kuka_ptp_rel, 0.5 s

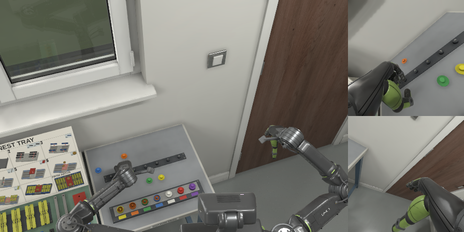R joints 97 63 -60 114 -101 98 -133, 451 -279 1039, 0 0 -100, 100 0 0, 96, tips 15 -12 123, 21 106 124, 4 106 125, -13 107 122, -28 104 102. L joints 116 77 -120 125 55 -64 69, 452 335 850, 4 0 -100, -98 -21 -4, 13, tips 17 -27 107, 18 -66 108, 7 -44 74, -10 -40 66, -21 -39 59. Torso joints 291. Base. Camera -444 207 2406, 62 -5 -78, -8 -100 0

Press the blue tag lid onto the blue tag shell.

L: PTP_REL {A1 -3.20, A2 2.41, A3 2.11, A4 -25.57, A5 21.98, A6 16.84, A7 -42.48}
L: GRIP(13.2)
